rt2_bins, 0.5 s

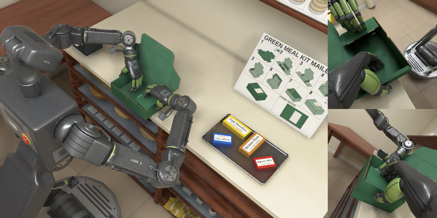R 464 -121 923, 3 49 -87, 6 87 49, 51, tips 15 14 124, 21 79 125, 4 82 125, -12 77 122, -27 79 109. L 482 65 877, -27 24 -93, 10 97 22, 59, tips 15 -8 124, 21 -84 126, 4 -81 125, -11 -81 120, -27 -81 109. Base. Camera -288 -831 2084, 50 42 -76, 68 -73 5

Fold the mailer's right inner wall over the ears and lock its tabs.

0 128 129 118 85 131 128 171 128 129 127 128 128 128 128 128 128 128 128 128 128 128 128 129 128 128 127 128 128 101 128 128 128 128 128 128 128 128 128 128 128 128 128 128 128 128 128 128
